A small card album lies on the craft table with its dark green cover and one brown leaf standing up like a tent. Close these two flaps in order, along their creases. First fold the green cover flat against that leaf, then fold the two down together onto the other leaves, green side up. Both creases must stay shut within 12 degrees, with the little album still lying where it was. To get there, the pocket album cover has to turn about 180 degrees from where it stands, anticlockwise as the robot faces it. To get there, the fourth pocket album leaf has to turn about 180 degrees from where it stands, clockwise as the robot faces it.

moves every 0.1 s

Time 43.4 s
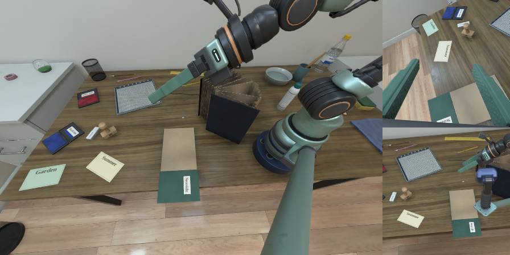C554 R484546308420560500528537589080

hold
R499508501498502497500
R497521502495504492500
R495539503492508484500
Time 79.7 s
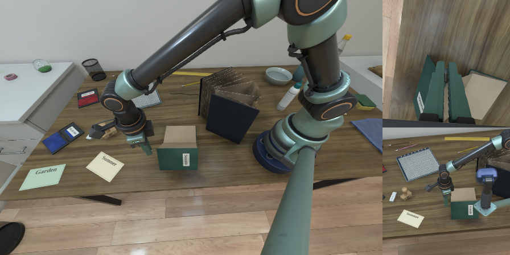C554 R464601299500600500474500597005

R499500511500503500500
R500501513500503499500
R500501514500503500500
R499502513500503500500
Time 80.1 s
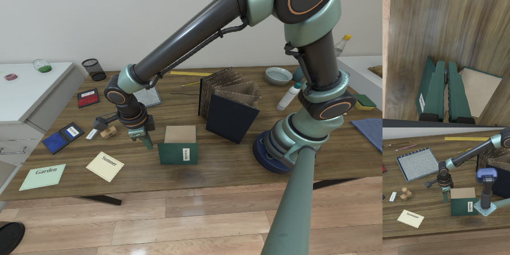C554 R464602305500600500478500598005

R499503512500503500500
R500505511500503500500
R500505509
R500504507500501500500
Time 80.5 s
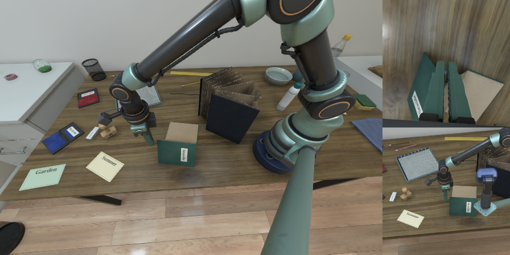C554 R463604309500600500481500598005

R500502504500501500500
R500501502
hold
hold
hold
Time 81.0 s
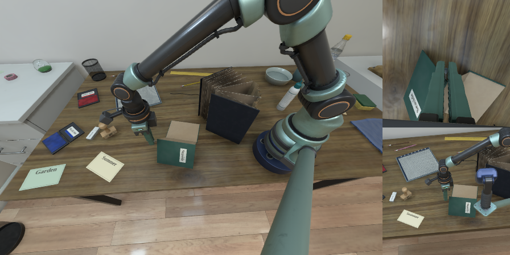C554 R463604310500600500482500598005

R500499497
R501498494500499500500
R501496490500498500500
R502495487500497500500
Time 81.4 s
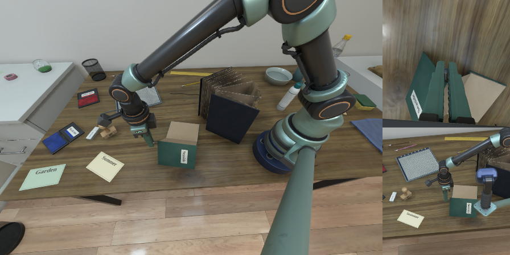C554 R464603307500600500480500598005

R503495486500497500500
R503496486500496500500
R502496486500496500500
R502497486500497500500
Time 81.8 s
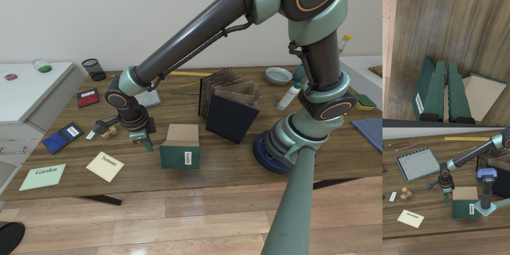C554 R465601301500600500475500597005

R502498486500497500500
R502498487500497500500
R502499489500497499500
R502499492
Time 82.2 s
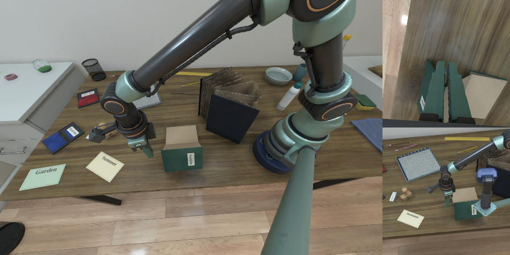C554 R466601296501600500471500596005

R501500496500499500500
hold
hold
hold
R500500502500501499500
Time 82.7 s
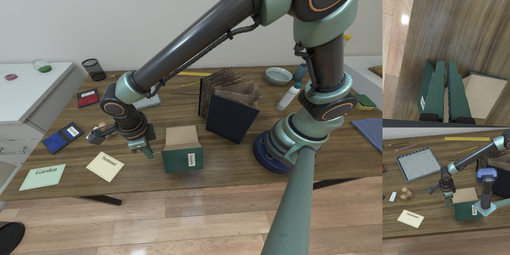C554 R466600295500600500471500596005

R501500503500501497500
R501500504500501496500
R501500505500501496500
R502499505500501497500
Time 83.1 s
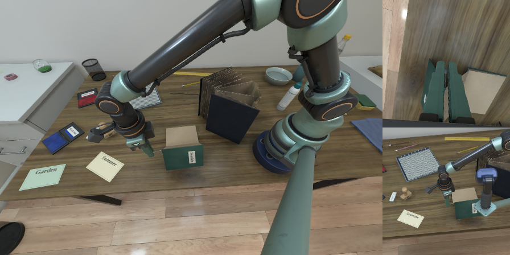C554 R466600297506600501472501596005

R502500504500501497500
R501500504500501496500
R501500505500501496500
R501499505500501497500
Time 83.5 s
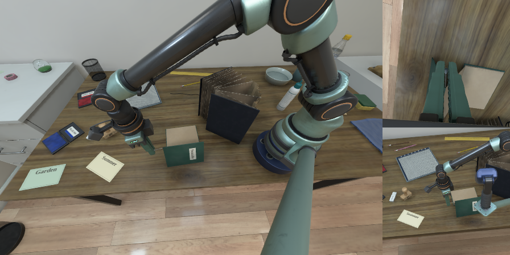C554 R467600299511599501474502596005

R501499504
R500499503500501500500
R499499504500501500500
R499498504
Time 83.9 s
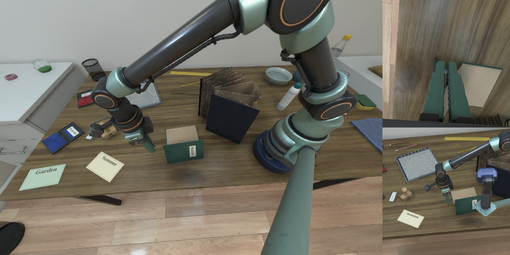C554 R467600300511599501475502597005

R500499504500501500500
R500499502
hold
hold
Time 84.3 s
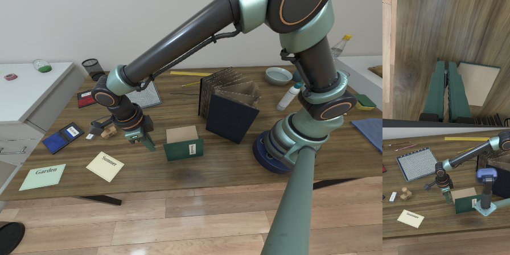C554 R467600301511599501476502597005

hold
R500500501
R500499503
R500499504500501500500
R501499504
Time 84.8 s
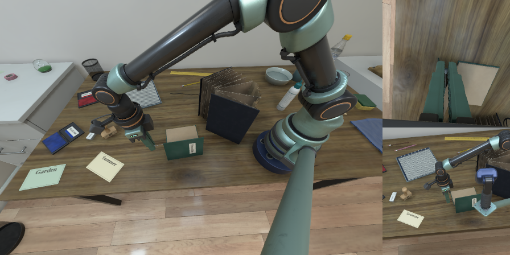C554 R467599302511599501476502597005

R501499504500501500500
R500499504
R500500503500501499500
R500502502
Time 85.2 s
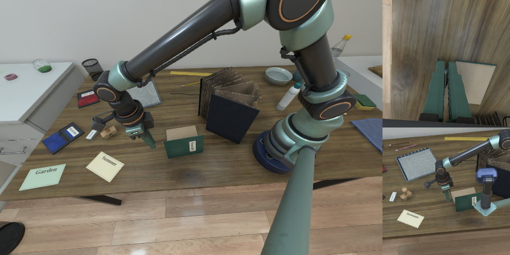C554 R467599304511599500477502597005

R501503502
R502504502
R502504501
R502504500
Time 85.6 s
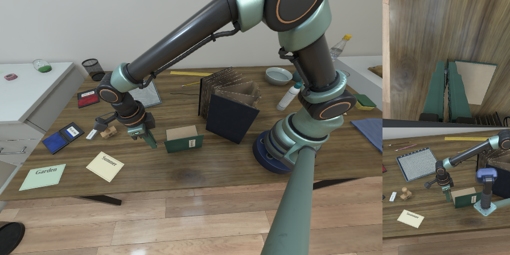C554 R468601305512599500478502597005

hold
hold
R500500500
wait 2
R497501499
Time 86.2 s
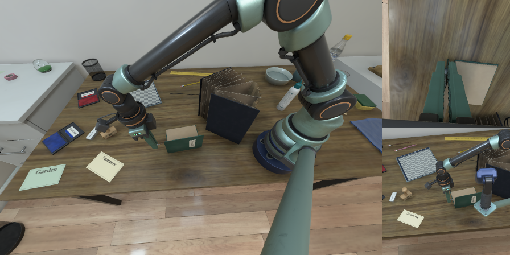C554 R468601305512599500478502597005

R493501498
R488501496
R484501497
R484501508500499502500
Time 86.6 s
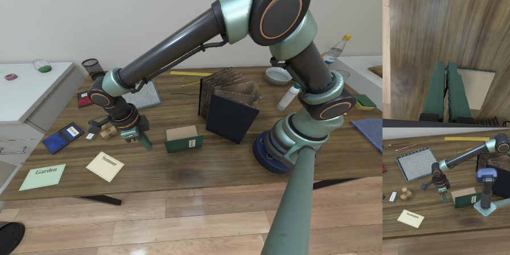C554 R462602304512599500478502597005

R488500521499498503500
R494501533499498503500
R501503539499498503500
R509504542499498503500
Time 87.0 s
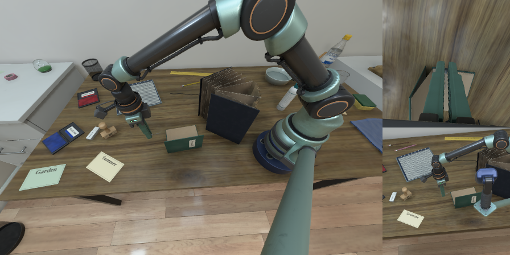C554 R461603318508600499475503597005

R514505541500498503500
R519507538500498503500
R522508537500497503500
R524509535500497503500
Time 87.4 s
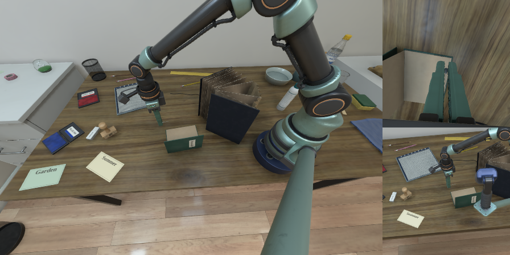C554 R468605333503600499471502596005

R525511534500498502500
R526513532501498502500
R527515531501498502500
R526517527
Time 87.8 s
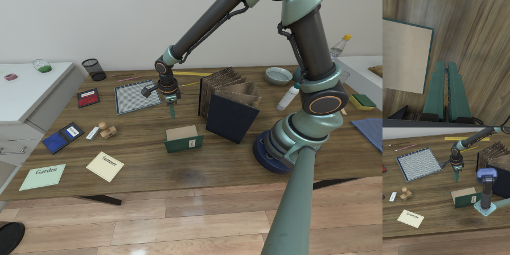C554 R480611348500600500468500595005

R524519524
R521520519500502500500
R516519513500504500500
R509517507
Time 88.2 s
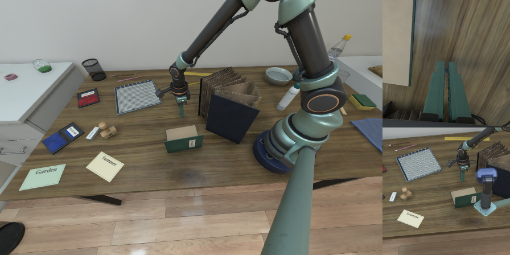C554 R488620355500600500471500596005

R502513502
R500509500
R500505500
hold
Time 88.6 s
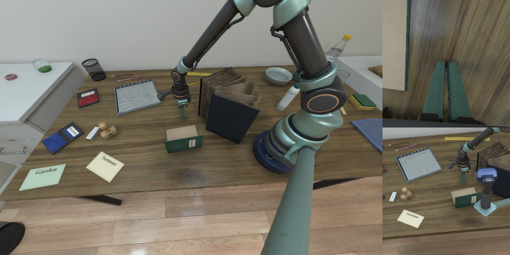C554 R489623356500600500472500596005

hold
hold
R499500500500500500511
R499500500500500500517
hold
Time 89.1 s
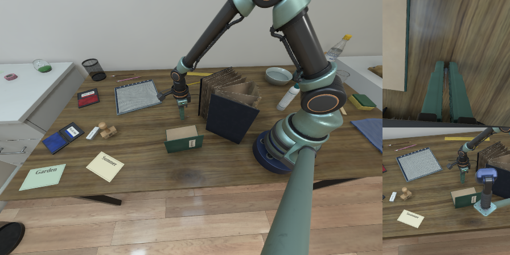C554 R488623356500600500472500596007

R500499500
hold
hold
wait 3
R499490500500500500518
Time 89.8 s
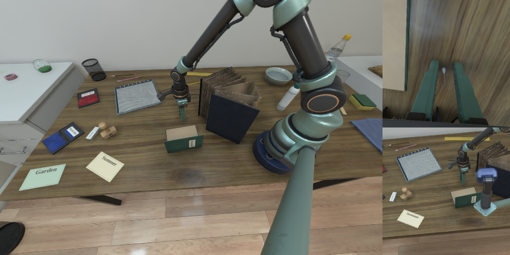C554 R488623356500600500472500596022

R498480499500501501540
R498475495501502502540
R499475489502503504537
R500467481502504506500
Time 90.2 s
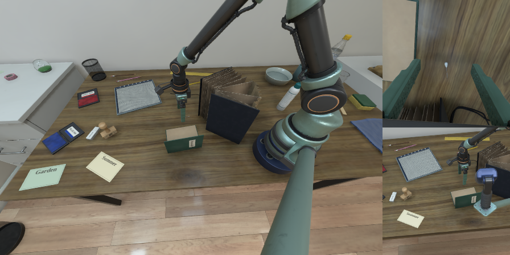C554 R488614353496600502474497597080

R500458473503505509500
R502457467502504510500
R505461462502503510500
R508469456501501510500
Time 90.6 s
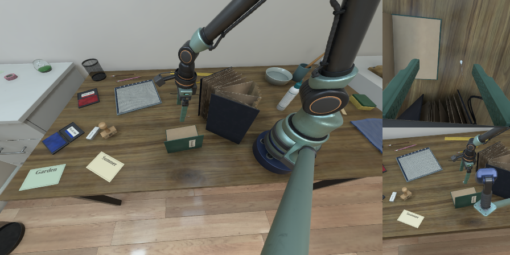C554 R488598342484599506480491598080

R511476451500500510500
R514486448499499511500
R516495448498498510500
R514502456497497508500
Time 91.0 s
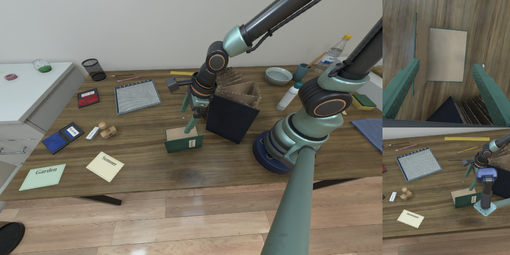C554 R494589323468595505481488598080

R511505467498498506500
R506504482498499503500
hold
R500500496
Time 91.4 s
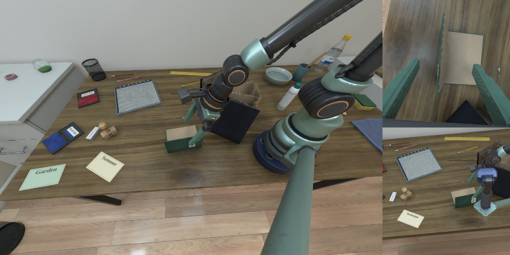C554 R498590313461592502480490597080

hold
R499502499
R496512499
R492524498500499499496
